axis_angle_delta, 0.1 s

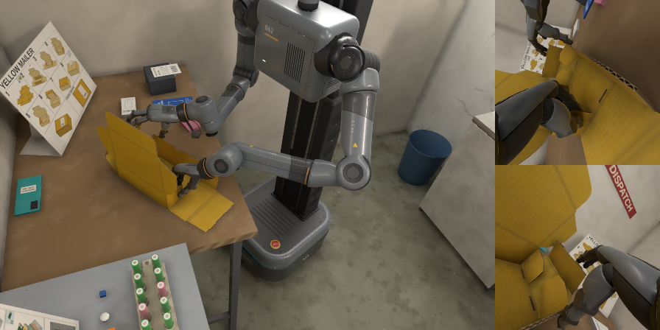R 505 -243 900, 44 -47 -77, 67 -40 62, 96, tips 17 -13 121, 29 106 123, 6 107 124, -13 40 67. L 543 3 832, 52 -2 -86, -14 98 -11, 0, tips 15 -40 122, 24 -54 125, 6 -54 124, -13 -54 120. Base. Camera 908 673 1743, -48 -49 -72, -75 66 5

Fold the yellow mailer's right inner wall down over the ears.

right position: 0.5 -0.1 -0.7; rotation: 0.76 0.65 0.06 7.8; thumb: 0.0 0.5 0.2; index: 0.0 -0.4 0.1; middle: 0.0 -0.4 0.0; ring: 0.0 0.0 -0.1
left position: 0.0 0.3 -1.1; rotation: 0.38 0.92 0.11 1.2; thumb: 0.6 -2.5 -1.1; index: -0.2 1.9 -0.9; middle: 0.0 0.7 -0.3; ring: 0.0 0.2 -0.1
base: 0.0 0.0 0.0
